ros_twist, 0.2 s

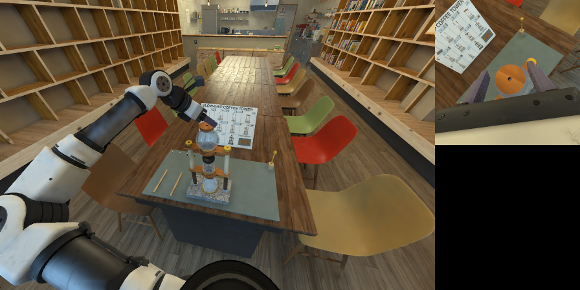R 737 142 1183, 52 -46 -72, -66 -75 0, 69. Base. Head 10 40. Camera 253 15 1474, 76 14 -64, 18 -98 0

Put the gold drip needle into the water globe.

twist: {linear: {x: 0.126, y: -0.119, z: -0.039}, angular: {x: 0.07, y: 0.08, z: 0.09}}
gripper: {position: 0.039}
cmd_vel: {linear: {x: 0.000, y: 0.000}, angular: {z: 0.00}}
head: {pan: 0.00, tilt: 0.00}
